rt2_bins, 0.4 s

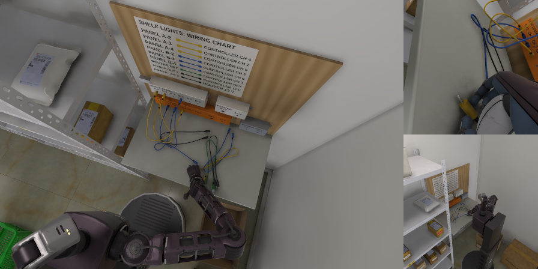R 408 -234 848, 20 -18 -96, 67 74 0, 8, tips 15 25 90, 15 54 91, 5 36 62, -8 34 55, -18 33 50. Base. Camera 250 -314 1977, 31 10 -94, 31 -95 1

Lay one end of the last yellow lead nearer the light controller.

0 128 128 128 128 129 128 251 128 132 128 128 124 128 128 128 128 128 128 128 128 128 128 128 128 128
